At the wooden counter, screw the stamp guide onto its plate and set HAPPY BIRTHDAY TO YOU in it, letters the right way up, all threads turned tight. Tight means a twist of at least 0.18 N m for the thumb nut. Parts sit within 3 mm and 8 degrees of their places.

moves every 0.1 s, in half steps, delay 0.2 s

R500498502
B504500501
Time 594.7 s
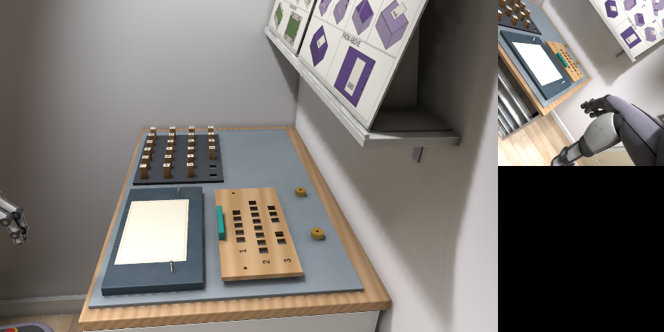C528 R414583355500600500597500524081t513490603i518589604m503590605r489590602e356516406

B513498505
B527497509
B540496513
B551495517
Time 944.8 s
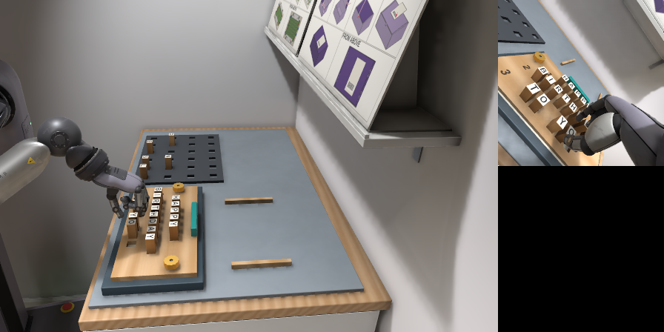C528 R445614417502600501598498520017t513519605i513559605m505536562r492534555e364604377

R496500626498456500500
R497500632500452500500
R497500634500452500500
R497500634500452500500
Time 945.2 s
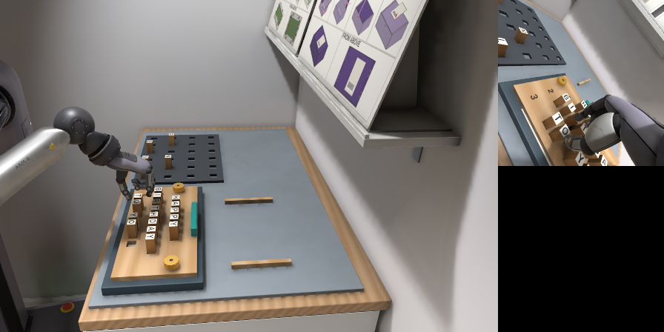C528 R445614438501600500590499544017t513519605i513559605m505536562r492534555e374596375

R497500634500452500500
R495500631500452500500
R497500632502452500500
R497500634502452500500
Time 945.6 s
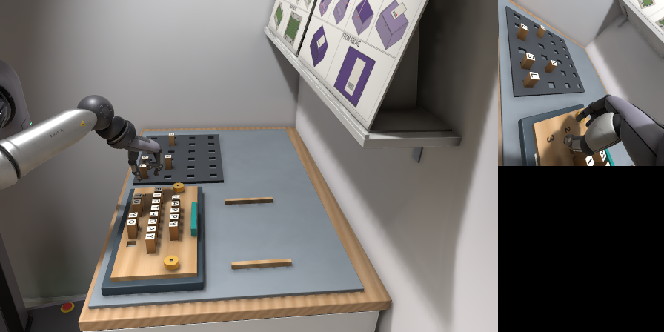C528 R444614460501600500574499568017t513519605i513559605m505536562r492534555e389573378

R497500634502452500500
R496498636500452500500
R496498636500452500500
R496498638502452500500e578466615
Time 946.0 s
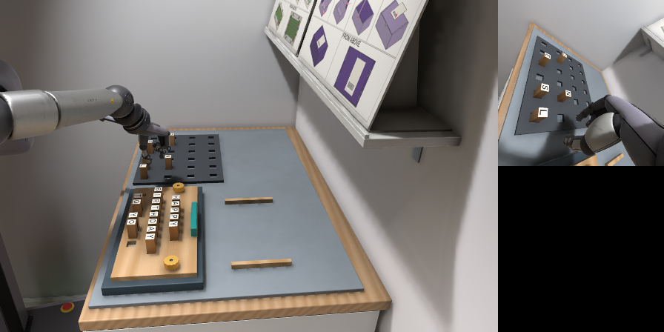C528 R444614483501600500552500586017t513519605i513559605m505536562r492534555e404552393

R496498638502452500500e572490612
R496498636502452500500e568508611
R496498636502452500500e562522612
R494500635502452500500e556532613
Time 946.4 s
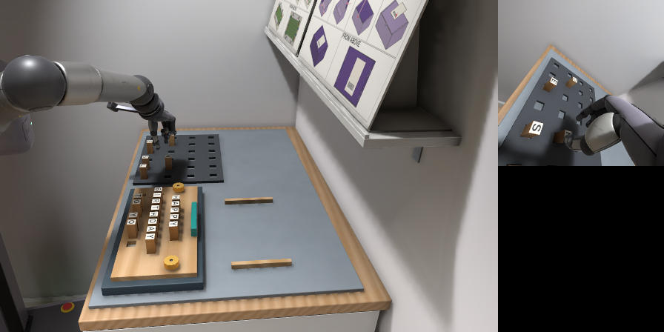C528 R444614505500600499526501597017t513519605i513559605m505536562r492534555e417548413

R493500631502454500500e547540613
R493498623502456500500e538544611
R495498601502464500500
R496500575502474500500
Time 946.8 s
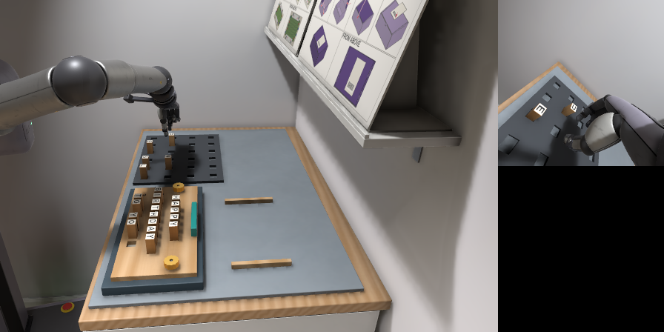C528 R443614525500600499502501600017t513519605i513559605m505536562r492534555e426554432

R496506542500484498500
R497516518
R497534506
R498550502
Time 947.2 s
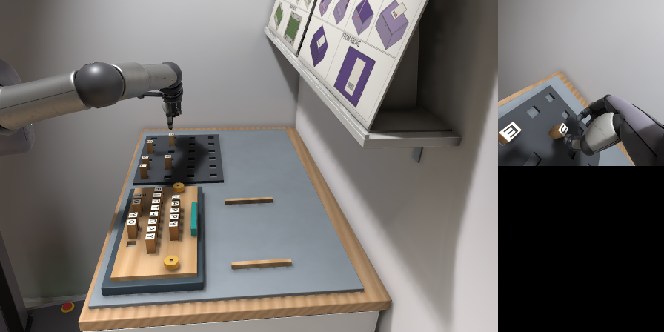C528 R443615535500600500489500599017t513519605i513559605m505536562r492534555e428558442

R498552500
R500542500
R498526500
hold
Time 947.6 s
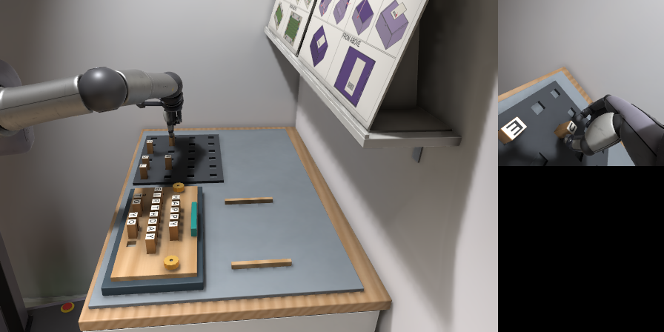C528 R443624535500600500489500599017t513519605i513559605m505536562r492534555e429561443

hold
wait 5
R496498499
hold
hold
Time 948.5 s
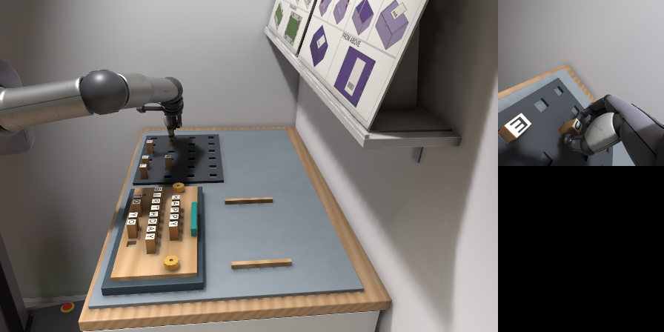C528 R443625535500600500489500599017t513519605i513559605m505536562r492534555e429562443

hold
R500498502500498500500t500505500i500496500
R500500502500494500500i500495500
Rt500505500i500495500
R498500502t500505500i500495500
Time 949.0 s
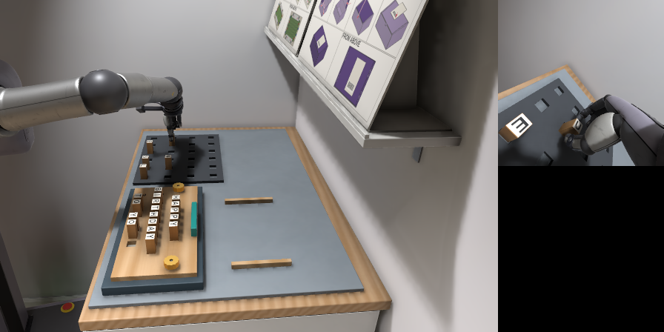C528 R443624535500600500487500599011t513523605i513556605m505536562r492534555e429562443

Rt500504500i500495500
Rt500505500i500494500
Rt500503499i500497499
R498496502t501508497i501492497m500500498r500500499
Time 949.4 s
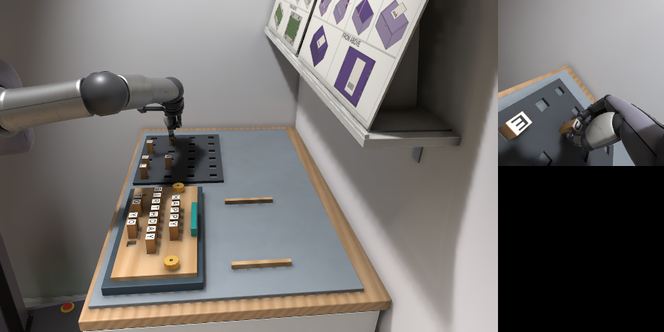C528 R443625535500600500487500599006t513526605i513553606m505536563r492534555e429562443

R498484500t501513495i502487495m501500497r500500497
R497464495500502500500t501514495i502486495
R498436477500508500500t501514495m500500497e492468468
R498416457500516500500t501514496m500500497r500500498e486454446
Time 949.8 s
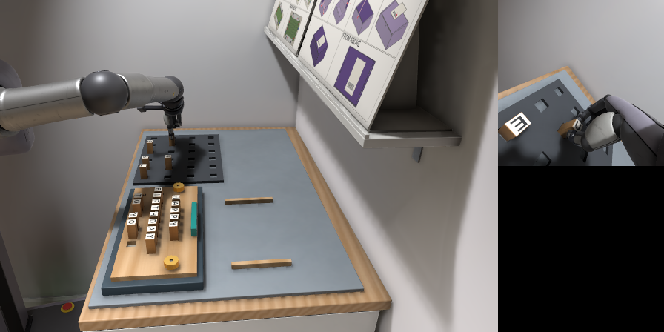C528 R443622534500600500487500599004t513527604i513551605m506536560r492534553e429561442

R500412427500526500500r500500498
R501422402500534500500m500500497r500500498
R500448384500540500500
R502474376500544500500m500500497r500500498e450468380
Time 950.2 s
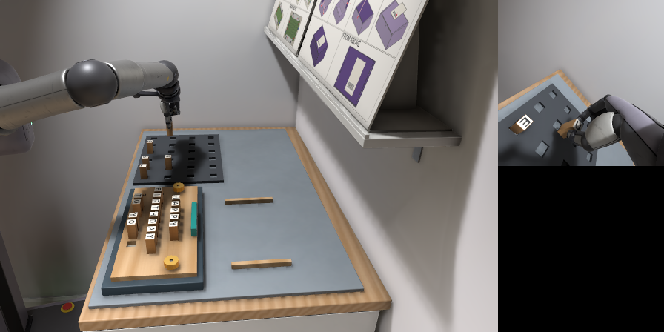C528 R443609524500600500500500600004t513527604i513551605m506537557r492534551e425552430

R500490374500544502500
R500498374500544502500
R500498376500544500500m500501498r500501498
R502498376498546500500e431522391
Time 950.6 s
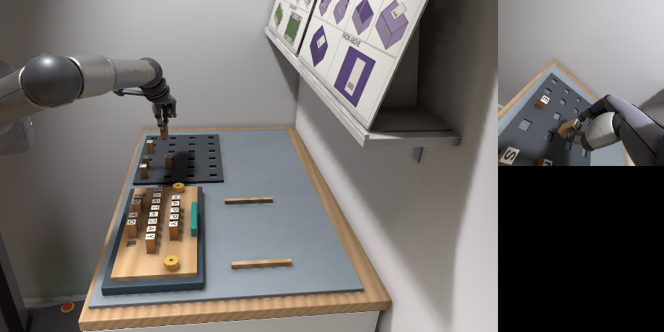C528 R443605499500600501529499596004t513527604i513551605m506537554r492534549e416548410

R502498376498546500500
R502500374498546502500
R502500374498544502500
R502500376498544500500
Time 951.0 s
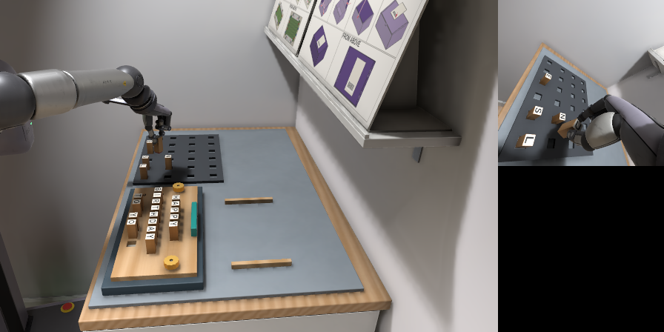C528 R444605477500600501554499584005t513527604i513551605m506538553r492535547e403553391

R502500376498544500500
R502500374498546500500
R502500372498546502500
R502500372498546502500
